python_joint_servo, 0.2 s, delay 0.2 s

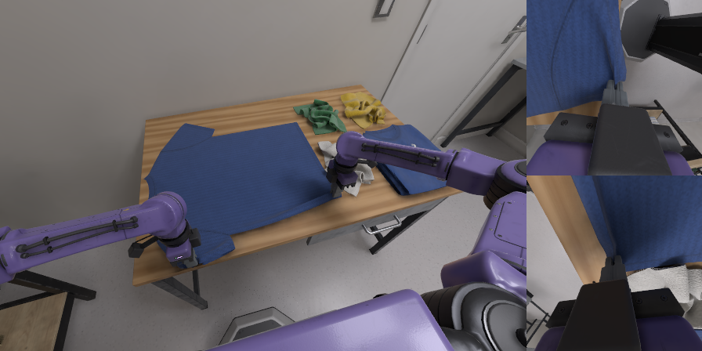R joints 92 67 67 98 -63 -89 -36, 466 -367 855, -12 -1 -99, 99 4 -12, 4. L joints 86 48 75 124 -63 -94 17, 341 130 883, -19 -1 -98, -98 -5 19, 3. Torso joints 777. Base. Head -14 52. Camera 123 -18 1486, 60 -15 -79, -24 -97 0
right.servo_j([1.602, 1.169, 1.168, 1.710, -1.101, -1.550, -0.628])
right.gripper.move(0.004)
left.servo_j([1.496, 0.846, 1.316, 2.171, -1.107, -1.648, 0.291])
left.gripper.move(0.003)
torso.move(0.777)
base.move(0.000, 0.000, 0.000)
head.move(-0.244, 0.907)

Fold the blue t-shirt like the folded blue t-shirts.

right.servo_j([1.640, 1.246, 1.125, 1.817, -1.041, -1.651, -0.566])
right.gripper.move(0.002)
left.servo_j([1.533, 0.863, 1.326, 2.225, -0.912, -1.714, 0.330])
left.gripper.move(0.002)
torso.move(0.779)
